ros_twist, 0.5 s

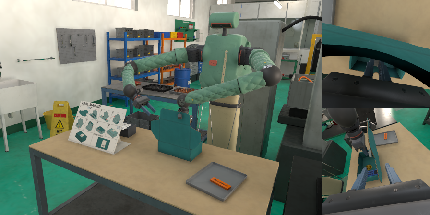R 765 -230 267, 1 83 -56, 100 -4 -4, 50. L 706 -31 150, 1 1 -100, -5 -100 -1, 14. Base. Camera 2021 574 745, -83 -48 -29, -51 86 2

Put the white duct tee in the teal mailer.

right_twist: {linear: {x: 0.000, y: 0.001, z: 0.000}, angular: {x: 0.00, y: 0.00, z: 0.00}}
right_gripper: {position: 0.050}
left_twist: {linear: {x: 0.005, y: -0.038, z: -0.170}, angular: {x: 0.00, y: 0.00, z: 0.00}}
left_gripper: {position: 0.000}
cmd_vel: {linear: {x: 0.000, y: 0.000}, angular: {z: 0.000}}
